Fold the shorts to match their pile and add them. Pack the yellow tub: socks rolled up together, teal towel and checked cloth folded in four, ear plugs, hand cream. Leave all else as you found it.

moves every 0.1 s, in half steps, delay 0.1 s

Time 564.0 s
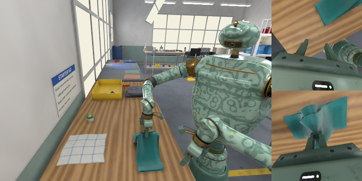C521 R524646441500600500509500400014e533581513 L562629377472594520557500582056e640590334

R503462500
R501462501
R501462501
R500460500
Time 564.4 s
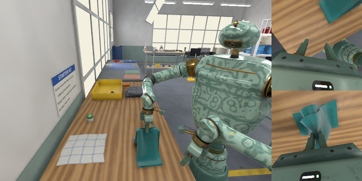C521 R524638441500600500509500400014e531577513 L562629377472594520557500582056e640590334

R500460500
R500460500
R501460501
R503458500
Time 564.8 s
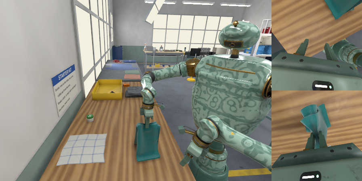C521 R524629441500600500509500400014e530572514 L562629377472594520557500582056e640590334

R501456501
R500454503
R500452506
R500450506
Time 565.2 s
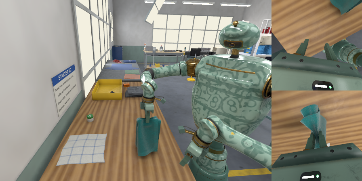C521 R524620442500600500509500400014e528566514 L562629377472594520557500582056e640590334

R498450507
R498450507
R498452507
R497458508
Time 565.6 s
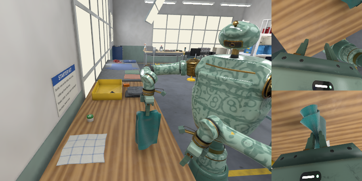C521 R523609443500600500509500400014e527560515 L562629377472594520557500582056e640590334

R497462511
R497468511
R497474514
R493478520
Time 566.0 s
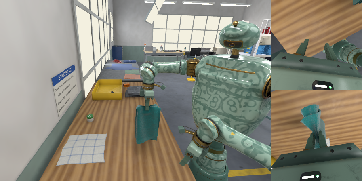C521 R522601445500600500509500400014e527555517 L562629377472594520557500582056e640590334

R490478525
R487478531500502500500
R486480535
R484482539501502501500
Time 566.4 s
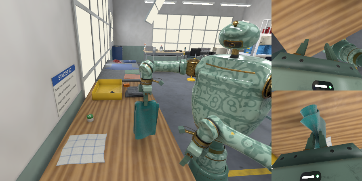C521 R520597451500600500508500400014e528552522 L562629377472594520557500582056e640590334

R482482543
R480482546500502500500
R479484549
R486488538
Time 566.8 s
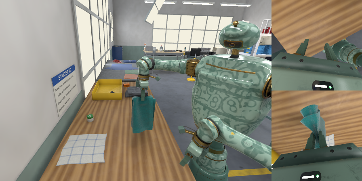C521 R516593460500600500507500400014e531550530 L562629377472594520557500582056e640590334

R494494517
hold
hold
hold
